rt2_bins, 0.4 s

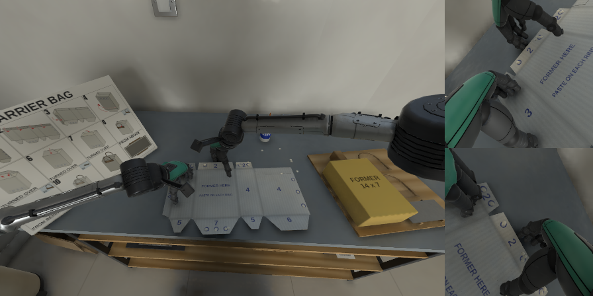R 551 0 26, -17 -15 -97, 86 45 -22, 84, tips 15 -3 124, 21 96 125, 4 97 125, -13 97 121, -27 94 107. L 470 128 15, 2 0 -100, -95 30 -2, 81, tips 15 3 124, 21 -94 126, 4 -92 125, -12 -95 121, -27 -96 107. Base. Head 0 34. Camera 168 -1 493, 71 0 -70, 0 -100 0

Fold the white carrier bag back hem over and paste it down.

0 119 128 127 126 126 123 32 128 128 128 128 128 128 128 128 128 128 128 128 128 128 128 128 128 128 128 128 128 47 128 128 128 128 128 128 128 128 128 128 128 128 128 128 128 128 128 128 128 128
